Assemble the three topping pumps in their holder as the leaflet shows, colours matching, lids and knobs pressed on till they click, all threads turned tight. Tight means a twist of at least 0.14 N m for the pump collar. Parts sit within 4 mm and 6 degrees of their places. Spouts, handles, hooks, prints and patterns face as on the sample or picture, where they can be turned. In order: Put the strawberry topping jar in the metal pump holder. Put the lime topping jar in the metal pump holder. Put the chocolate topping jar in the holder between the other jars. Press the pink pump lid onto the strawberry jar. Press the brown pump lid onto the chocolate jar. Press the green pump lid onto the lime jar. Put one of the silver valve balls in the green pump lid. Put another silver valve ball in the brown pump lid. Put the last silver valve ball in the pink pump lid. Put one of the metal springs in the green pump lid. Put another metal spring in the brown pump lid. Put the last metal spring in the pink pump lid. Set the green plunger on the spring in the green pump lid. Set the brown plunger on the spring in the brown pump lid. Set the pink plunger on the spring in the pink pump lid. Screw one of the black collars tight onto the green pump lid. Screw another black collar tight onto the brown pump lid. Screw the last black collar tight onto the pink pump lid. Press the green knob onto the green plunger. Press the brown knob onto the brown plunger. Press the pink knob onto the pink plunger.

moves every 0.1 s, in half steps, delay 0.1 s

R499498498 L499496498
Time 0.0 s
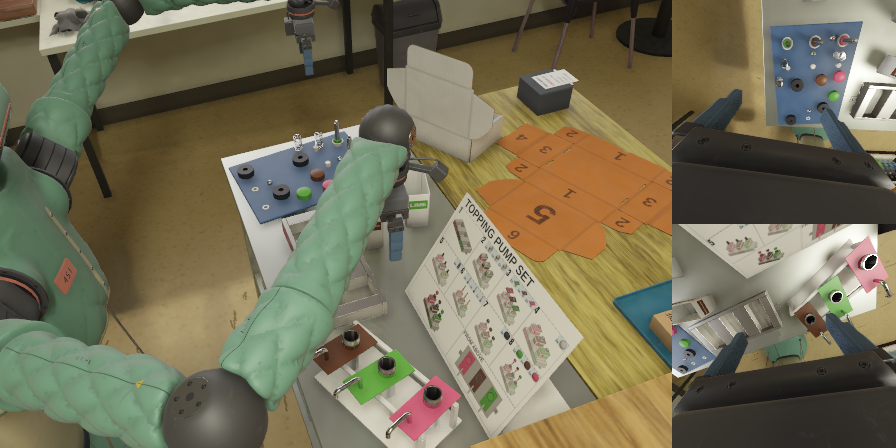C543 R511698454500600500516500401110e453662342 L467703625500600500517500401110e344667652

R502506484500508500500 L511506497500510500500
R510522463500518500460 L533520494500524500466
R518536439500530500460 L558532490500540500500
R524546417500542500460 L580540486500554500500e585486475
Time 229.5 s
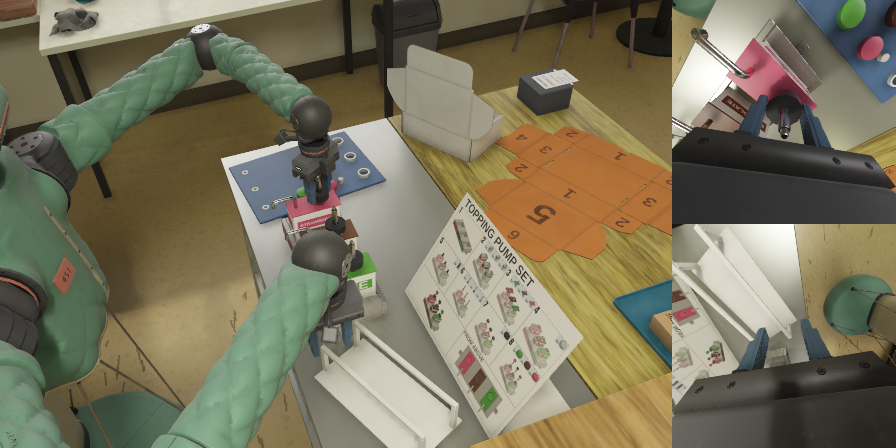C543 R484725414500600500405500467046e424671303 L475740533500600500567500574045e399693634

hold
hold
hold
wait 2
L498498501500456500500e505492495
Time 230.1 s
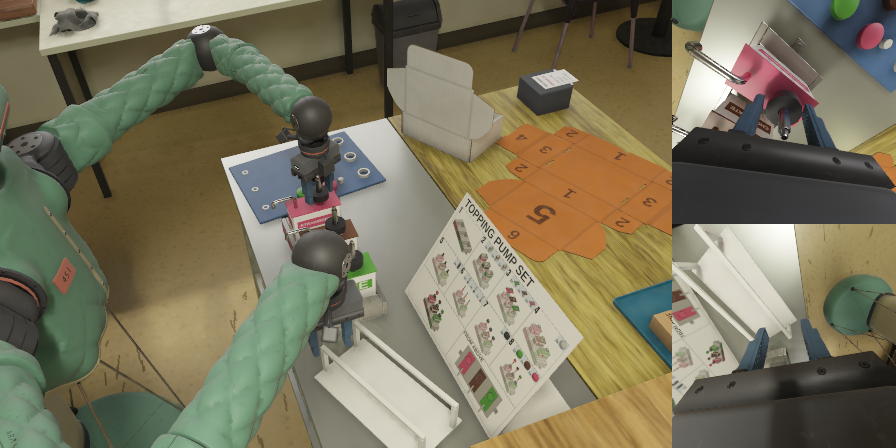C543 R484725414500600500406500467046e424671303 L475740533500600500571500571053e399693634

L498498501500410500500
L498496499500390500500
L498498499500390500500e508496494
L498496501500390500500
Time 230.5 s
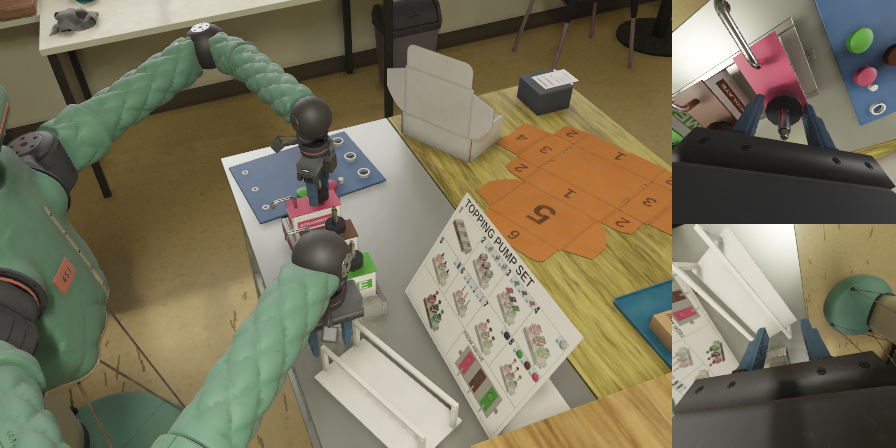C543 R484725414500600500405500467046e424671303 L475740533500600500526500597053e399691634

L498496501500390500500
L498496501500390500500e505492495
L498498501500392500500
L498496501500390500500
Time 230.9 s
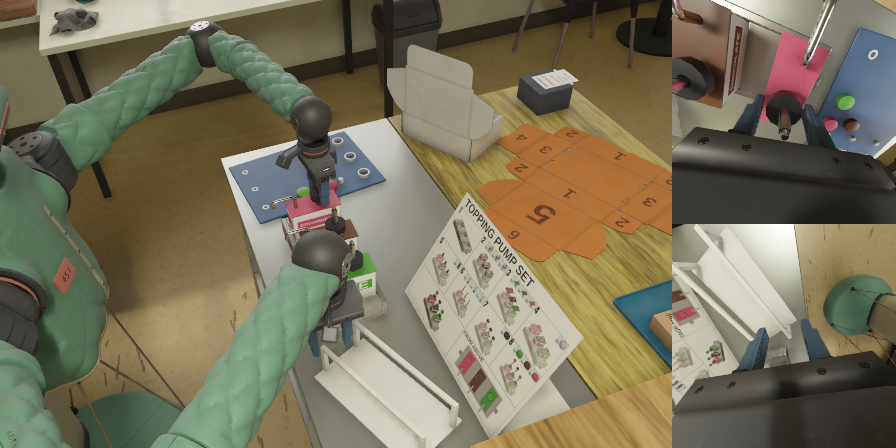C543 R484725414500600500405500467046e424671303 L475740533500600500448500585053e399689634

L496498501500388500500e505494495
L498498501500390500500
L498498499500388500500
L498498499500392500500e508496494
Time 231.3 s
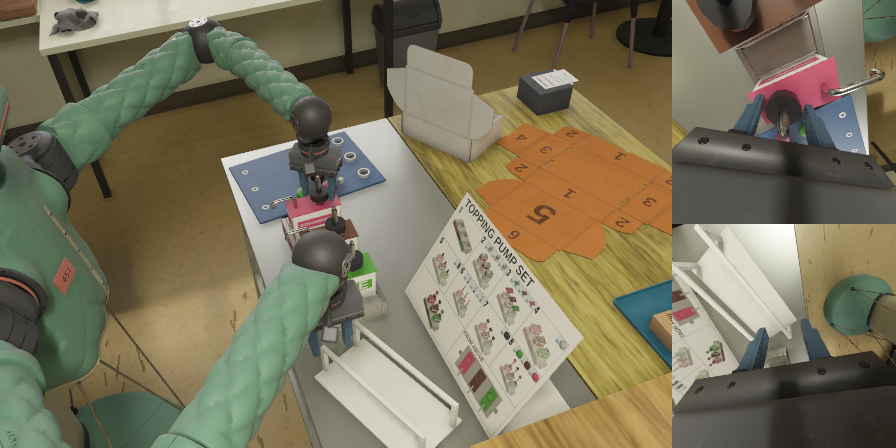C543 R484725414500600500406500467046e424671303 L475740533500600500402500520053e399687634

L498496501500390500500
L498496501500388500500e506488493
L498498501500390500500
L498496501500392500500
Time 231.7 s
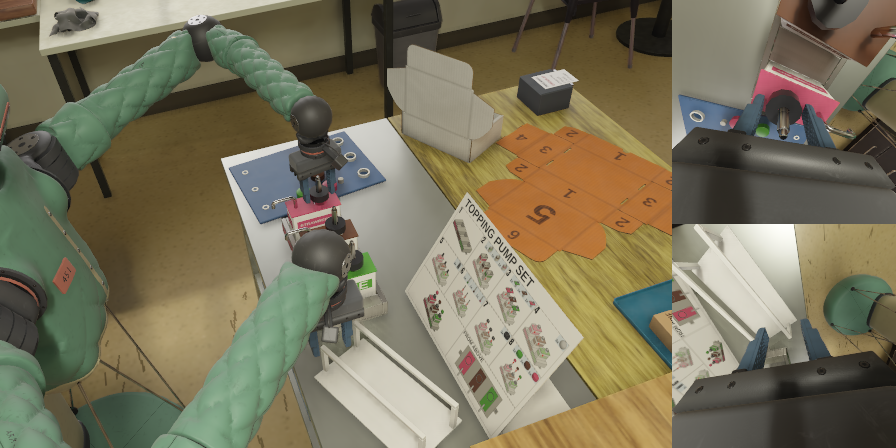C543 R484725414500600500405500467046e424671303 L475740533500600500418500442053e398685634

L498496501500392500500e505494495
L498496501500390500500
L498498501500390500500e505492495
L498498501500388500500
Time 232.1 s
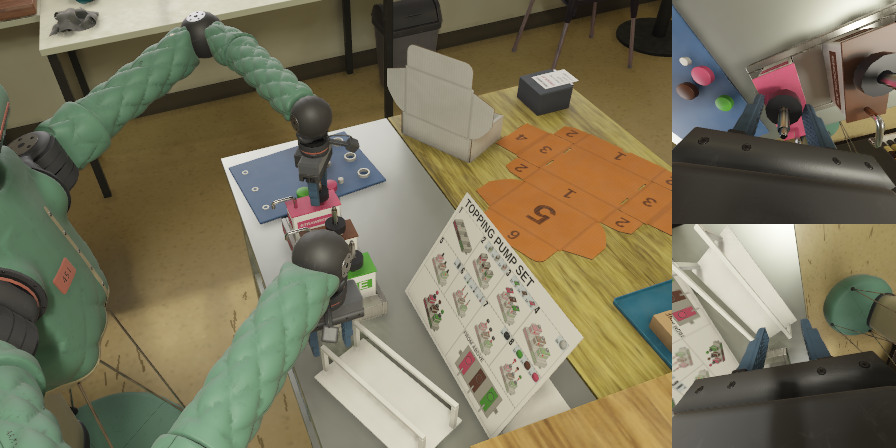C543 R484725414500600500405500467046e424671303 L475740533500600500485500401053e398683634

L498496499500392500500e505490495
L498498499500390500500
L498496501501390498500
L498498501501388498500e506490493
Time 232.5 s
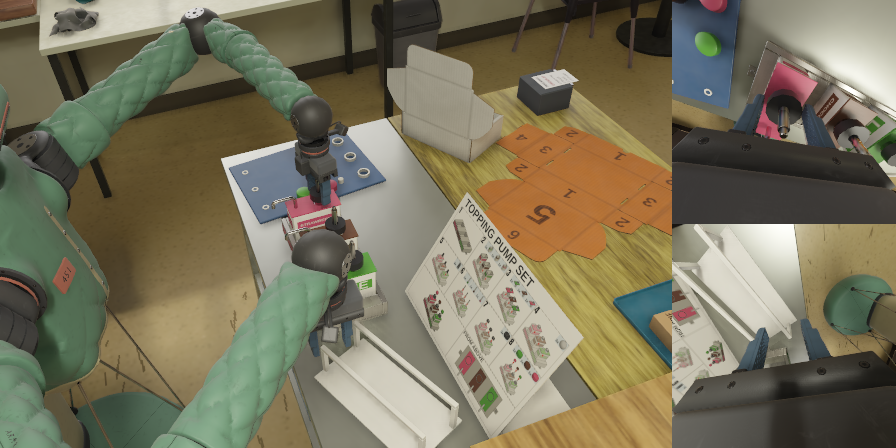C543 R484725414500600500405500467046e424671303 L475740533500600500561500421053e398680633

L498498501500392500500
L498496501500392500500
L498496501500388500500e506490493
L498498501498410499488
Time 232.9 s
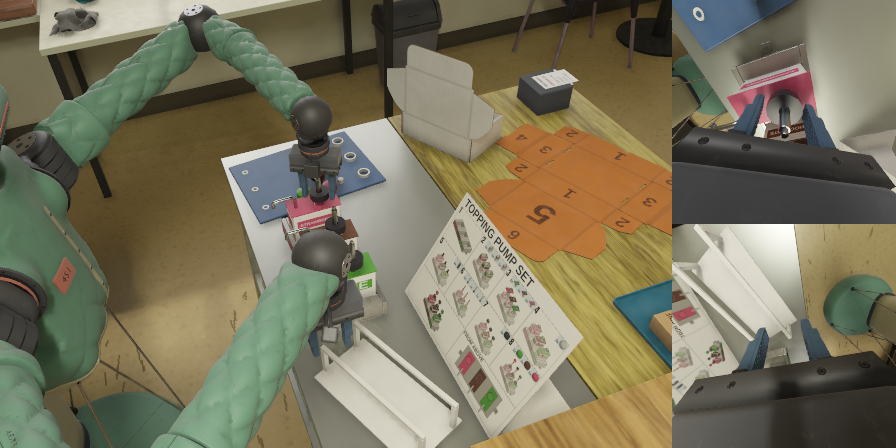C543 R484725414500600500405500467046e424671303 L475740533500600501600500491053e398678633

L498498501499452498500
hold
L498496501500500500500
hold
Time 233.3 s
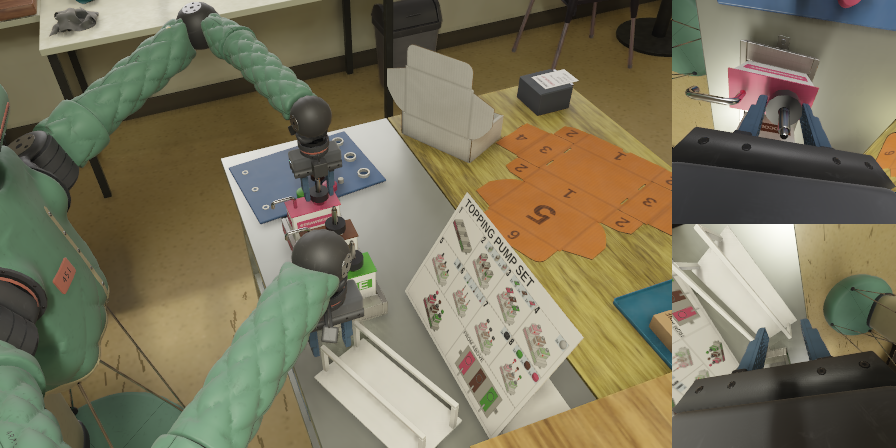C543 R484725414500600500405500467046e424671303 L475740533500600500595500532045e397677633

hold
L498496501500546500500
L498496501500590500500e512510493
L498498501500606500500
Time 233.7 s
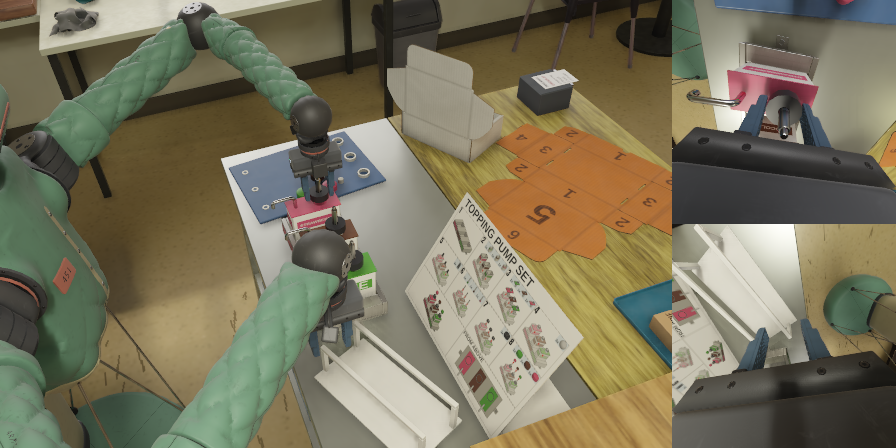C543 R484725414500600500405500467046e424671303 L475740533500600500598500519045e397677633

L498498499500610500500
L498498501500610500500e512518495
L498498501500612500500
L498498501500610500500e509514496
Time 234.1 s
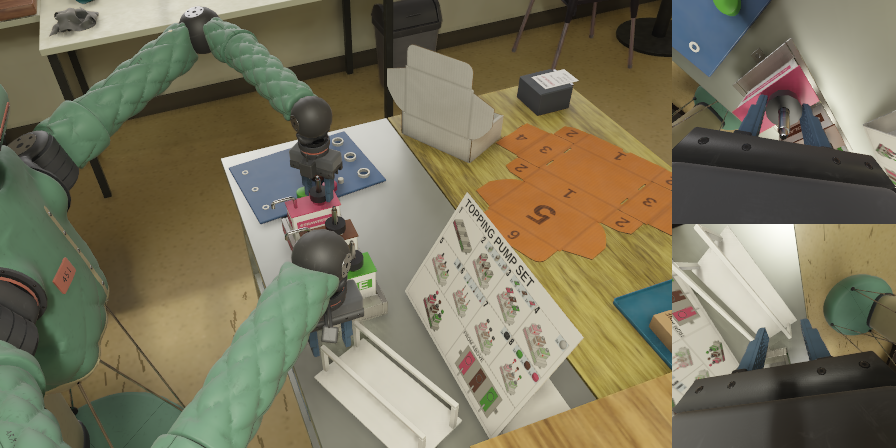C543 R484725414500600500405500467046e424671303 L475740533500600500588500452045e398680633

L498498501500608500500
L498498501500612500500e509514496
L498498501500610500500
L498498499500608500500e509512496
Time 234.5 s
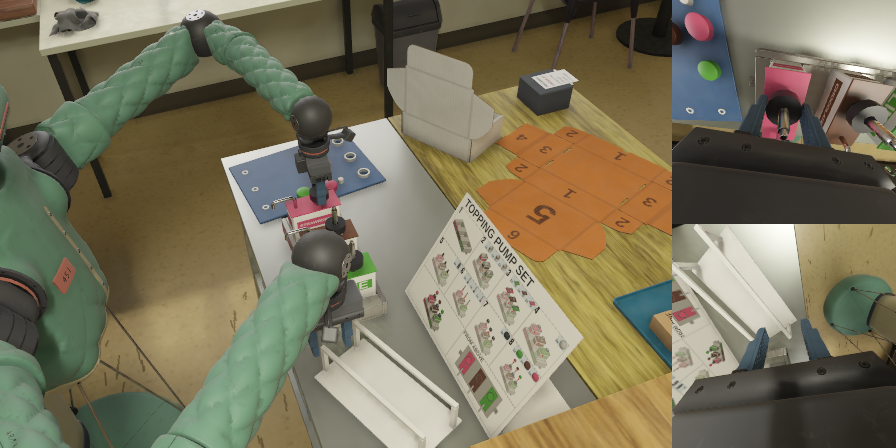C543 R484725414500600500405500467046e424671303 L475740533500600500515500401045e398682634

L498498501500608500500
L498498501500610500500
L498498501500608500500e509516496
L498498501500612500500
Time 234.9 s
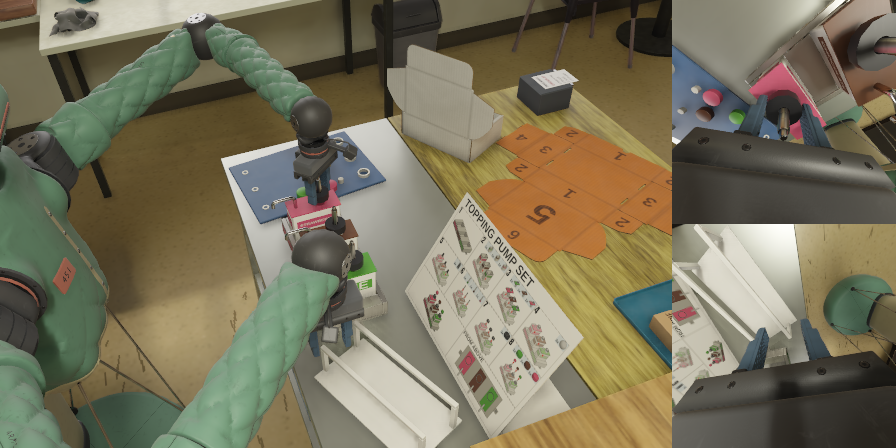C543 R484725414500600500405500467046e424671303 L475740533500600500440500420045e398685634

L498498501500610500500e507512498
L498498501500610500500
L498498501500610500500e510512494
L498498501500608500500
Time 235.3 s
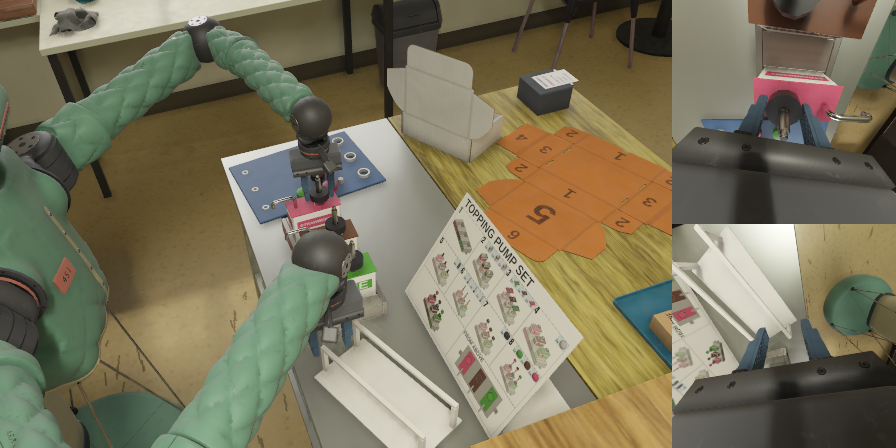C543 R484725414500600500405500467046e424671303 L475740533500600500400500490045e399687634

L498500501500610500500e507514498
L498500501500608500500
L498500501500608500500e507508496
L498500501500608500500
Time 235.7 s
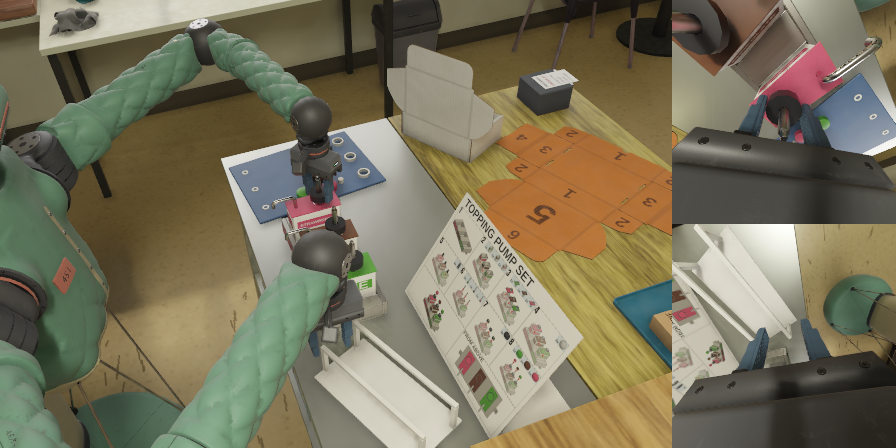C543 R484725414500600500405500467046e424671303 L475740533500600500424500565045e399689634

L498500501500608500500
L498500501500610500500e510516494
L498500501500610500500
L498500501500608500500e507510496
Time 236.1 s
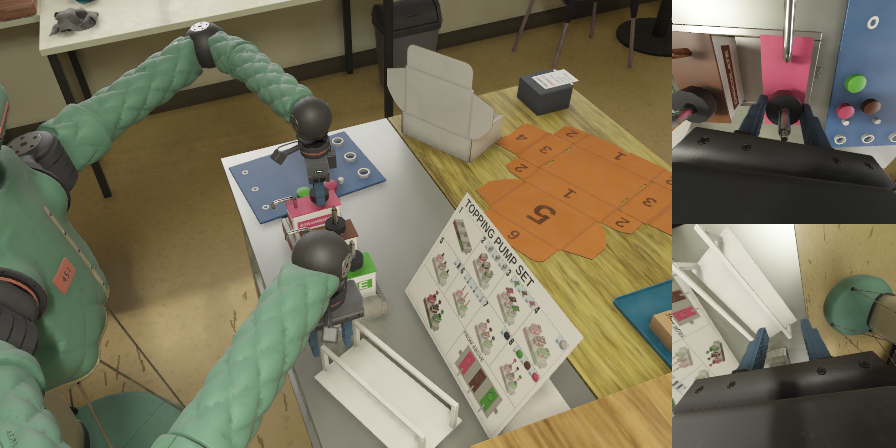C543 R484725414500600500405500467046e424670303 L475741533500600500495500600045e399691634

L498500501500578500500
L498500501500534500500
hold
hold
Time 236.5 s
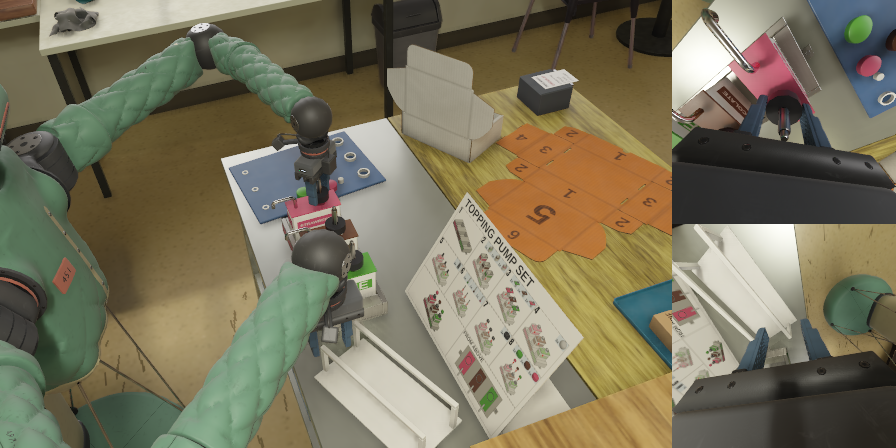C543 R484725414500600500405500467046e424671303 L475741533500600500548500588045e399692634

L498500501500528500500
L498500501500552500500
L498500501500540500500
L498500501500514500500
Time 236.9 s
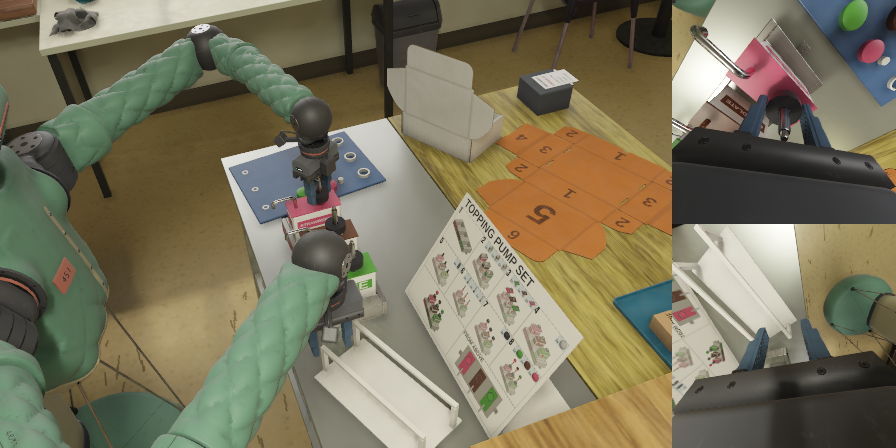C543 R484725414500600500405500467046e424671303 L475741533500600500560500580045e399693634

hold
hold
L498498501500500500510
L498498501500500500508
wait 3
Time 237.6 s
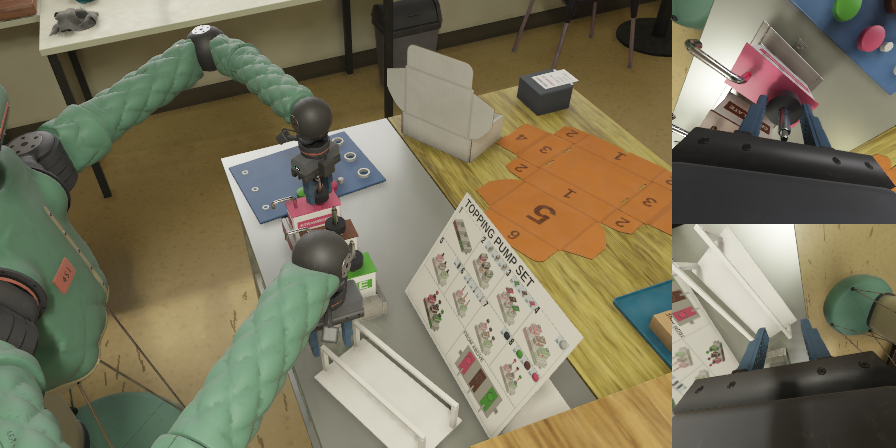C543 R484725414500600500405500467046e424671303 L475741533500600500569500572045e399693634

hold
hold
L498498499
L498498499500476500500e508496494
L498498501500432500500
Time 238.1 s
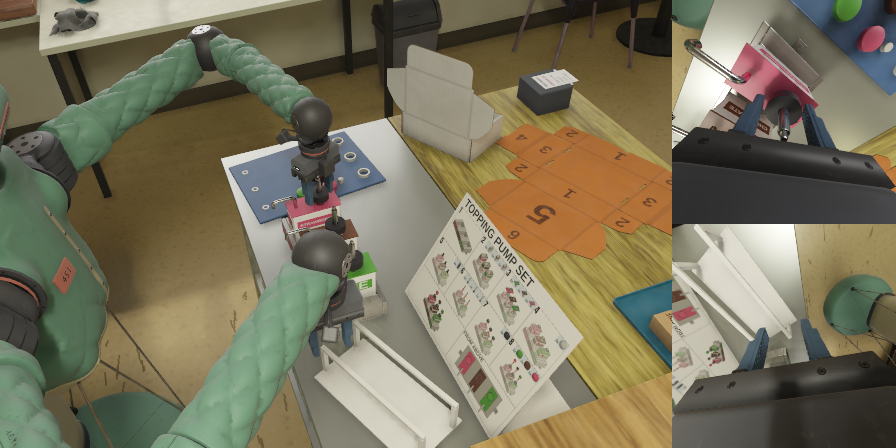C543 R484725414500600500405500467046e424671303 L475741533500600500569500572053e399693634

L498496501500402500500
L498496501500392500500e505494495
L498496501501390498500
L498498499501392498500
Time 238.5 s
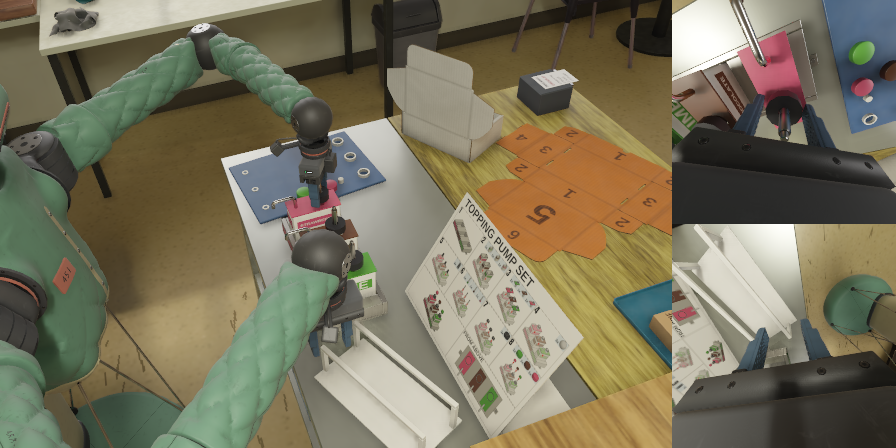C543 R484725414500600500405500467046e424671303 L475741533500600500513500599053e399691634

L498498499500392500500e508494494
L498498501500390500500
L498496501500390500500e505492495
L498498501500392500500
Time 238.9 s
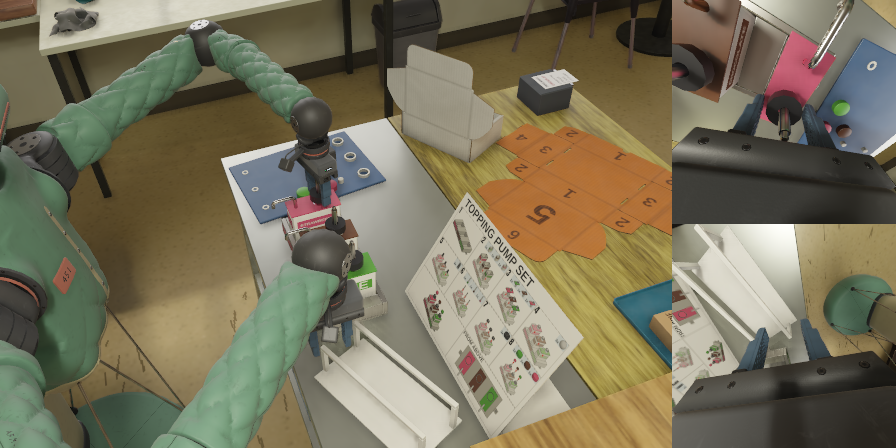C543 R484725414500600500405500467046e424671303 L475741533500600500438500578053e399689634

L498496499500390500500e508494494
L498498499500390500500
L498496501500390500500e505492495
L498498501500390500500
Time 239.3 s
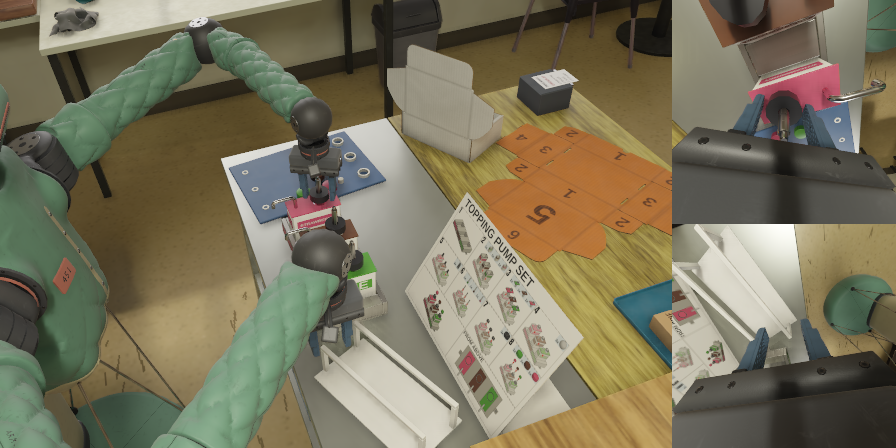C543 R484725414500600500405500467046e424671303 L475741533500600500400500510053e399687634

L498496501500392500500
L498498499498390499500e505494495
L498498501498390499500
L498496501500394500488
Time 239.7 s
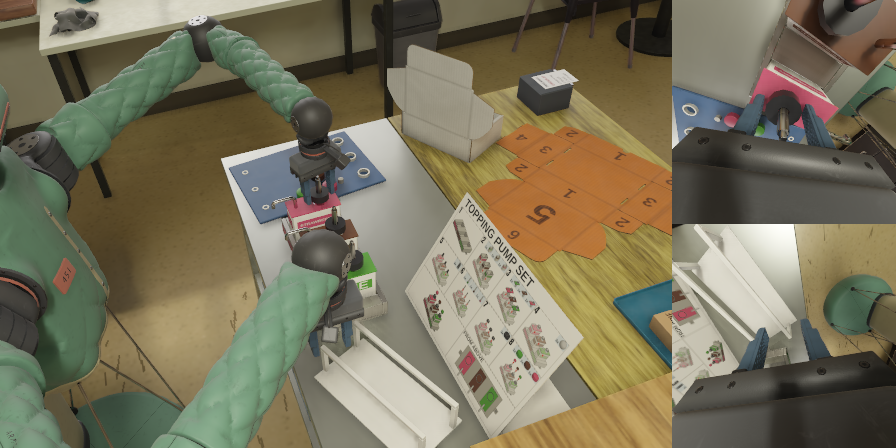C543 R484725414500600500405500467046e424671303 L475741533500600500424500435053e399685634

L498498501500432500500
L498498501500474500500
L498498501
hold
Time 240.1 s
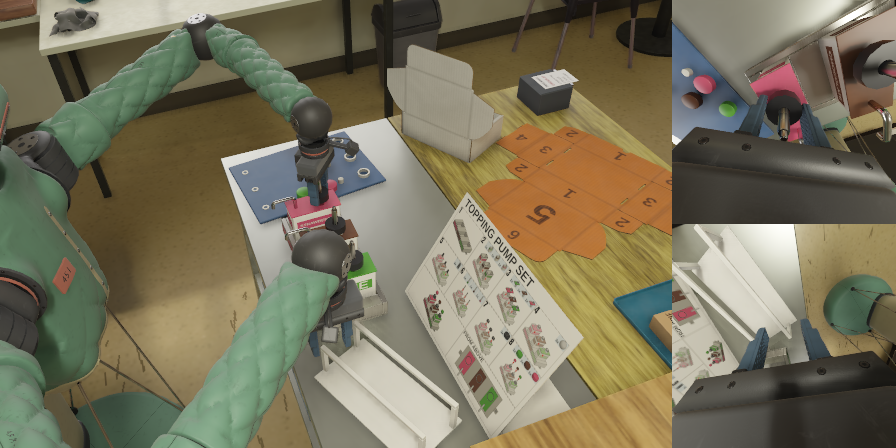C543 R484725414500600500405500467046e424671303 L475741533500600500466500406045e398685634

hold
hold
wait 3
L498500499500544500500e507502496
L498500499500588500500
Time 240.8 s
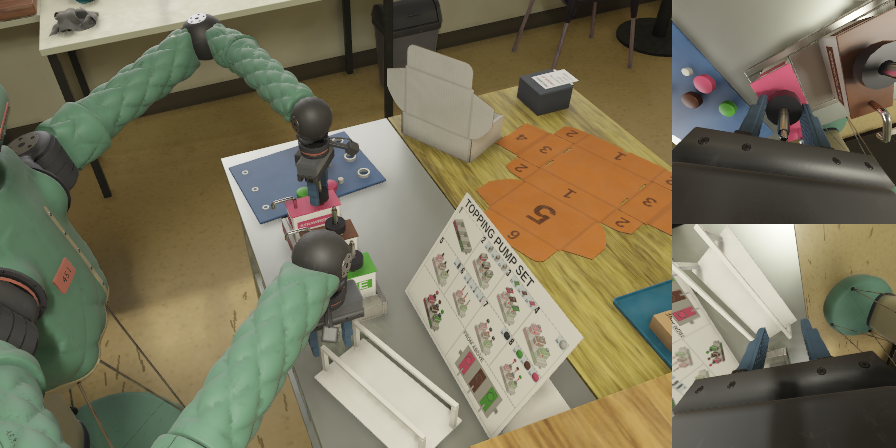C543 R484725414500600500405500467046e424671303 L475741533500600500462500407045e398685634

L498500501500606500500e510510494
L498500501500608500500
L498500501500608500500
L498500501500608500500e507514498
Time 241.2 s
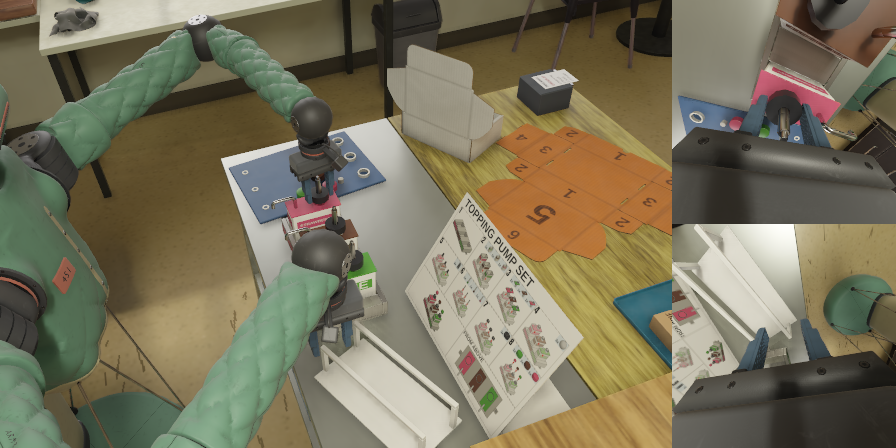C543 R484725414500600500405500467046e424670303 L475741533500600500408500460045e399686634

L498500501500610500500
L498500501500610500500
L498500499500608500500e509516496
L498500499500610500500
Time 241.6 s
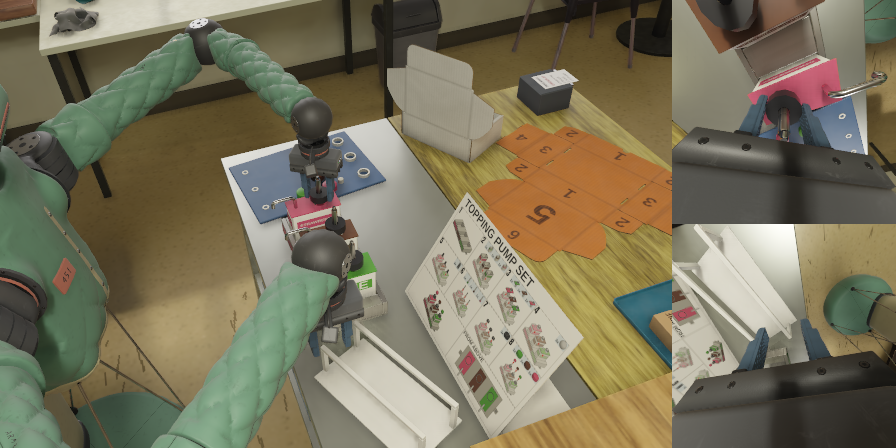C543 R484725414500600500405500467046e424671303 L475741533500600500408500539045e399688634

L498500499500606500500e507510498
L498500501500608500500
L498500501500606500500e507510496
L498500501500602500500
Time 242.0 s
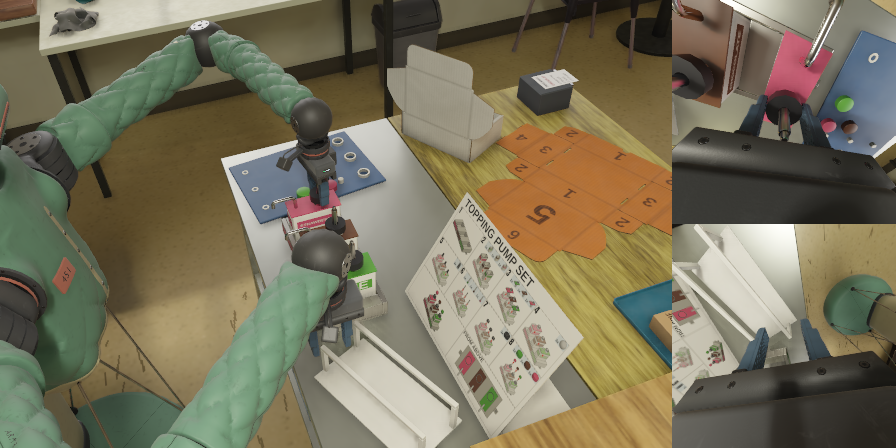C543 R484725414500600500406500467046e424670303 L475741533500600500463500593045e399690634

L498500501500564500500
hold
hold
L498500499500500500500
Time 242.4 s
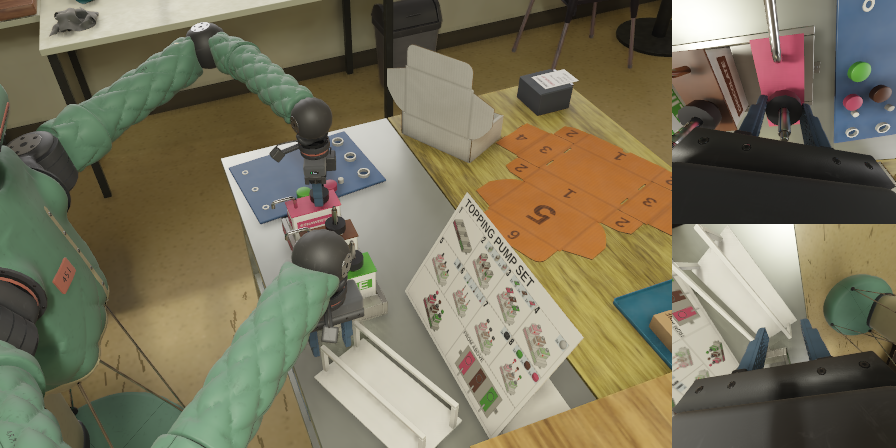C543 R484725414500600500405500467046e424671303 L475741533500600500501500600045e399691634

hold
L498500501500506500500
L498500501500542500500
L498500501500582500500e507508496
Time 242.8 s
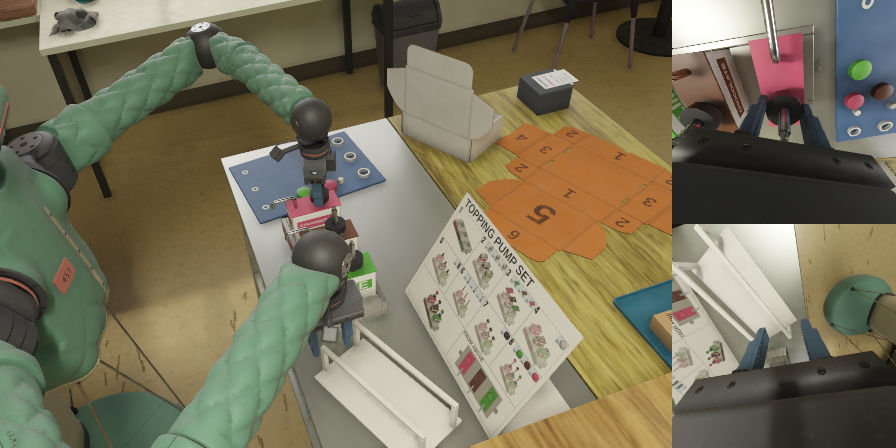C543 R484725414500600500405500467046e424671303 L475741533500600500507500600045e399691634

L498500501500602500500
L498500501500596500500
L498498501500564500500e507510496
hold
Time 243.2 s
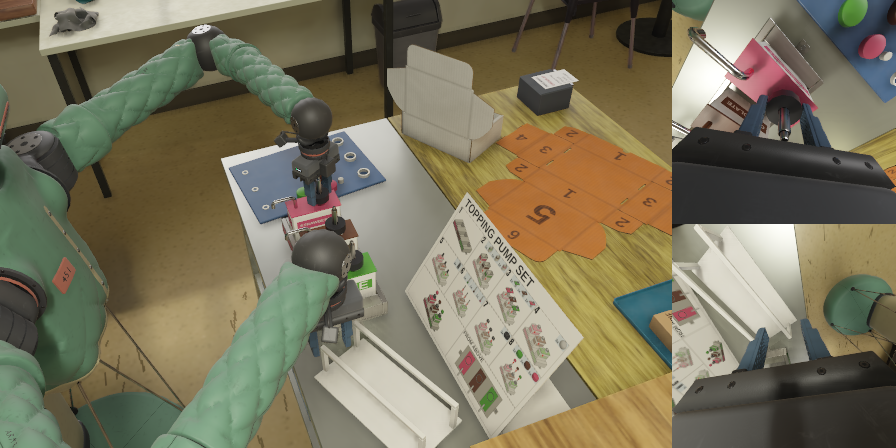C543 R484725414500600500405500467046e424670303 L475741533500600500566500575045e400693634

L496498501500510500500
hold
hold
L496498501500506500510
L496498501500504500508
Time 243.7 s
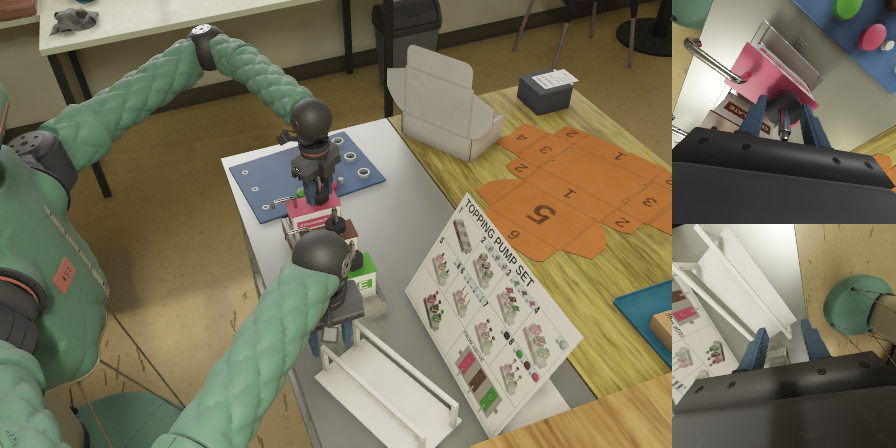C543 R484725414500600500405500467046e424670303 L475741533500600500570500572045e399693634

hold
L498498501500504500500
L498494501
L498472501
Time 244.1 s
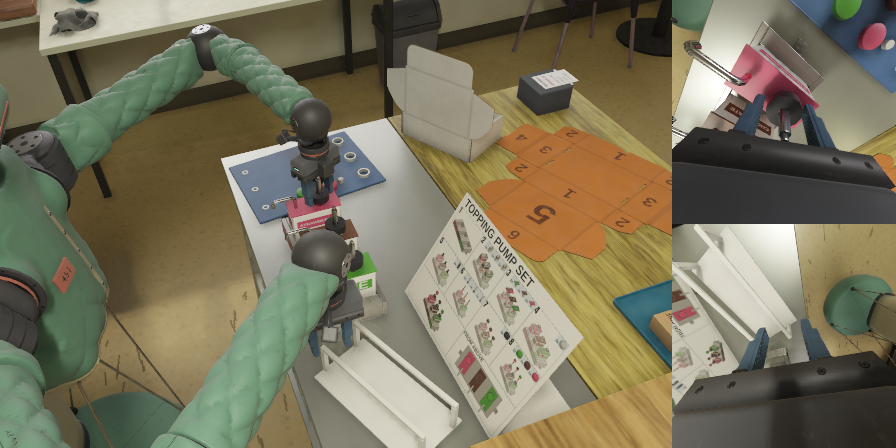C543 R484725414500600500405500467046e424670302 L475741533500600500571500571053e399693634

L497448503
L494424515500496500500e496472499
L489418528500492500500e484466506
L482438547500486500500e468480519
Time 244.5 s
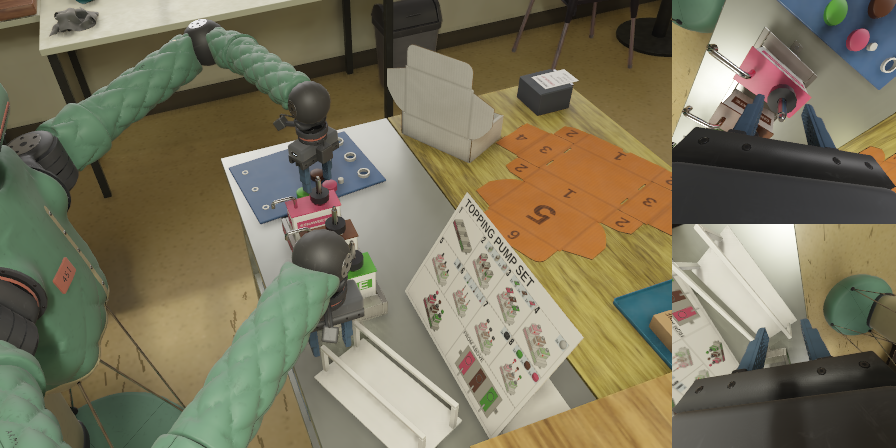C543 R484725414500600500406500467046e424670303 L474730535500600500570500572053e398689635

L475474566500482500500e453500531
L469514579500478500500e440516538
L469544581500476500500
L472564577500478500500
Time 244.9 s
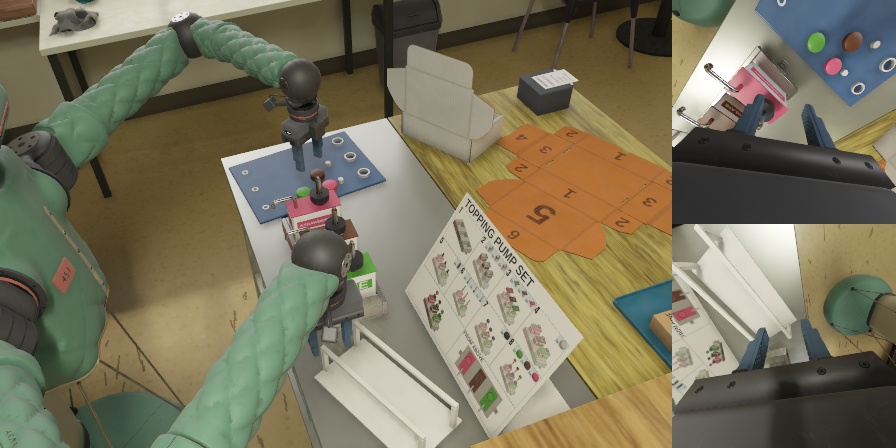C543 R484725414500600500406500467046e424670303 L469727549500600500559500581053e387687641

L474572568500480500500
L476580560500482500500
L478584554500484500500e455536521
L482584547500488500500e462530517
